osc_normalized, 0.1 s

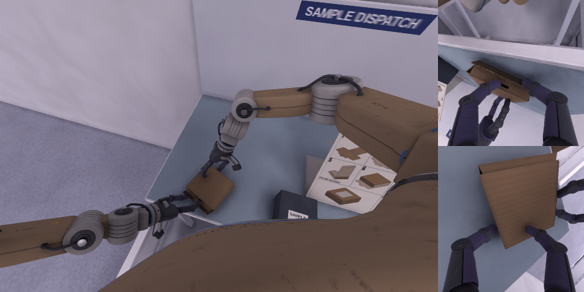R 346 -82 39, -10 36 -93, -26 89 37, 50, tips 0 -34 146, 0 33 146. L 272 24 26, 25 -68 -69, 65 65 -40, 38, tips 0 28 146, 0 -26 146. Base. Head -18 57. Camera 82 -22 643, 52 -17 -84, -31 -95 0

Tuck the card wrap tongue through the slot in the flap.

[0.000, 0.000, 0.000, 0.000, 0.000, 0.000, 0.19, 0.000, 0.000, 0.000, 0.000, 0.000, 0.000, 0.002, -0.005, -0.003, 0.018, -0.011, 0.022, 0.43, 0.000, 0.000, 0.000, 0.000, 0.000, 0.000, 0.000, 0.000, 0.000, 0.000, 0.000]
